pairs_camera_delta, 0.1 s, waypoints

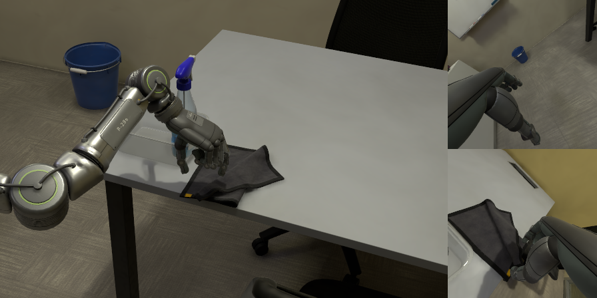R -48 45 1492, -1 84 54, 99 6 -8, 43, tips 18 14 148, 18 98 149, 8 52 89, -12 48 79, -26 47 71. L -1062 -213 1952, -3 83 56, -33 52 -79, 114, tips 18 13 147, 25 -124 148, 5 -124 149, -15 -125 145, -33 -123 122. Camera 1694, 2 -83 -56

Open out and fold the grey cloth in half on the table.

R: position x=+16 y=-9 z=+13 rotation rx=-1.5 ry=-14.0 rz=-11.1 grip=+1 thumb thumb_x=+0 thumb_y=+0 thumb_z=+0 index index_x=+0 index_y=+0 index_z=+0 middle middle_x=+0 middle_y=+0 middle_z=+0 ring ring_x=+0 ring_y=+0 ring_z=-1 little little_x=+0 little_y=+0 little_z=-1 | L: position x=+0 y=-1 z=+0 rotation rx=+0.0 ry=+0.0 rz=-0.1
